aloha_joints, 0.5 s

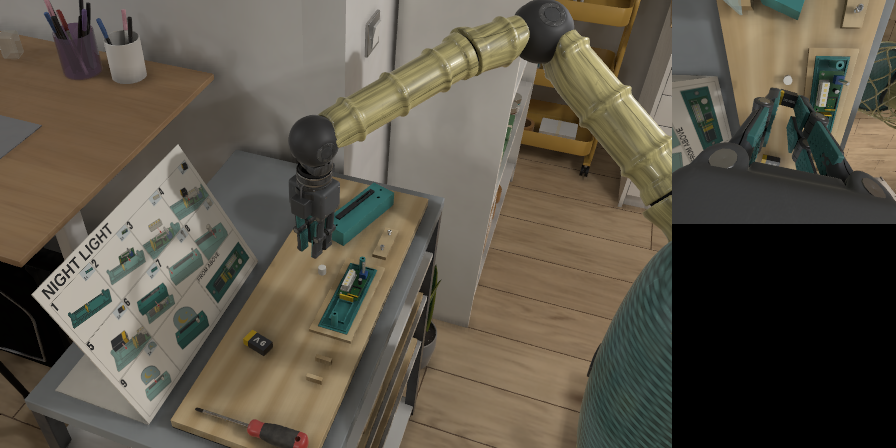R joints 121 20 66 95 -62 -76 -21, 736 48 130, 1 0 -100, -100 6 -1, 21. Torso joints 517. Camera 174 845 1026, 41 -63 -66, -84 -54 0
[2.118, 0.346, 1.150, 1.652, -1.076, -1.334, -0.370, 0.19, 0.517]

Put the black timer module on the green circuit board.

[2.053, 0.418, 1.288, 1.796, -1.158, -1.411, -1.243, 0.00, 0.516]
